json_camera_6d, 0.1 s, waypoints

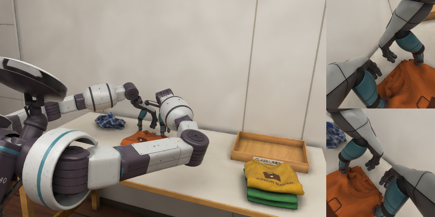R 7 132 1704, -4 97 23, 23 -22 95, 70, tips 21 13 153, 30 103 155, 5 103 154. L -97 109 1767, -7 97 25, -76 11 -64, 72, tips 21 -12 153, 30 -104 155, 6 -104 155. Base. Camera 1487, 3 -95 -30
{"right": {"position": [0.007, 0.132, 1.704], "rotation": [-0.972, -0.093, 0.217, 0.232, -0.216, 0.948], "gripper": 0.070, "thumb": [0.021, 0.013, 0.153], "index": [0.030, 0.103, 0.155], "middle": [0.005, 0.103, 0.154]}, "left": {"position": [-0.097, 0.109, 1.767], "rotation": [0.644, 0.237, -0.727, -0.762, 0.112, -0.638], "gripper": 0.072, "thumb": [0.021, -0.012, 0.153], "index": [0.030, -0.104, 0.155], "middle": [0.006, -0.104, 0.155]}, "base": [0.000, 0.000, 0.000]}

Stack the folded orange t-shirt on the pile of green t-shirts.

{"right": {"position": [0.007, 0.144, 1.708], "rotation": [-0.973, -0.094, 0.210, 0.226, -0.220, 0.949], "gripper": 0.070, "thumb": [0.021, 0.013, 0.153], "index": [0.030, 0.103, 0.155], "middle": [0.006, 0.103, 0.154]}, "left": {"position": [-0.099, 0.122, 1.770], "rotation": [0.643, 0.236, -0.728, -0.763, 0.111, -0.637], "gripper": 0.078, "thumb": [0.021, -0.009, 0.153], "index": [0.030, -0.107, 0.155], "middle": [0.006, -0.107, 0.155]}, "base": [0.000, 0.000, 0.000]}
